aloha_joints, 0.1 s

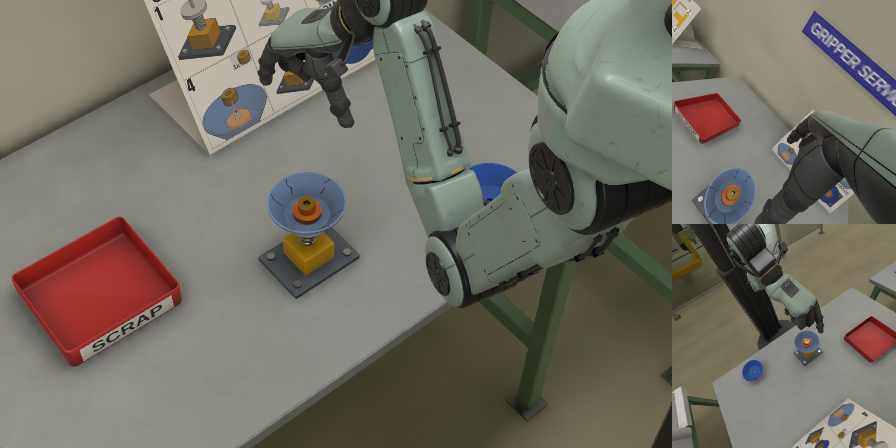R joints 28 20 122 17 -108 -18, 569 -176 343, 0 0 -100, 100 0 0, 83, tips 19 -13 147, 20 125 148, 8 53 90, -13 48 80. Torso joints 828. Base. Camera -127 683 1442, 37 -50 -78, -81 -59 -1
[0.491, 0.354, 2.134, 0.303, -1.887, -0.306, 0.72, 0.019, -0.013, 0.147, 0.020, 0.125, 0.148, 0.008, 0.053, 0.090, -0.013, 0.048, 0.080, 0.828, 0.000, 0.000, 0.000]

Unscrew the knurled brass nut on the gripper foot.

[0.484, 0.343, 2.141, 0.280, -1.877, -0.284, 0.68, 0.020, -0.011, 0.148, 0.019, 0.116, 0.150, 0.008, 0.052, 0.090, -0.013, 0.048, 0.080, 0.828, 0.000, 0.000, 0.000]
